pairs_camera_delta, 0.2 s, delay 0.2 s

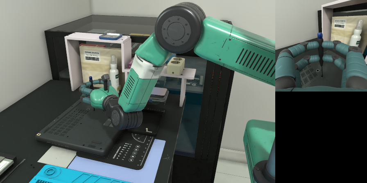R -172 -19 889, -55 -37 75, 83 -24 50, 5, tips 18 -11 130, 18 10 130, -18 10 130, -18 -11 130. Camera 1280, 0 -90 -44

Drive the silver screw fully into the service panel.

position x=+2 y=+2 z=+1 rotation rx=+0.2 ry=+16.0 rz=+8.0 grip=-5 thumb thumb_x=+0 thumb_y=+11 thumb_z=-8 index index_x=+0 index_y=-18 index_z=-13 middle middle_x=+0 middle_y=-19 middle_z=-14 ring ring_x=+0 ring_y=+22 ring_z=-16
